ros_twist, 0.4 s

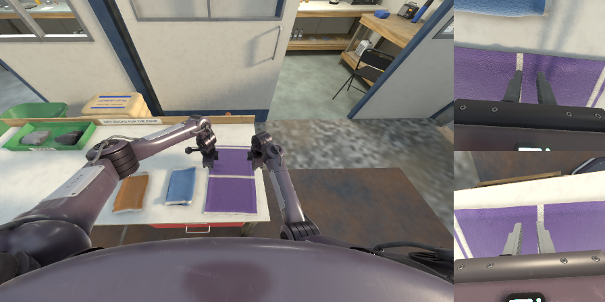R 522 -140 907, 1 1 -100, -100 2 -1, 22. L 526 84 907, 0 0 -100, 100 -2 0, 22. Base. Head 0 54. Camera 130 0 1595, 58 0 -82, 0 -100 0

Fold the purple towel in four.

right_twist: {linear: {x: -0.014, y: 0.003, z: -0.042}, angular: {x: -0.02, y: 0.02, z: -0.03}}
right_gripper: {position: 0.044}
left_twist: {linear: {x: -0.010, y: 0.000, z: -0.045}, angular: {x: 0.00, y: 0.00, z: -0.02}}
left_gripper: {position: 0.044}
cmd_vel: {linear: {x: 0.000, y: 0.000}, angular: {z: 0.000}}
head: {pan: 0.00, tilt: 0.00}
